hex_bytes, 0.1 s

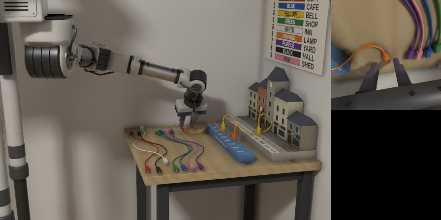R 83 483 1613, -14 86 49, -96 1 -29, 32. Base. Camera 517, 0 25 97, 100 0 0

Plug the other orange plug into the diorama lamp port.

7E98027DE7F96C77FAB4C800800800
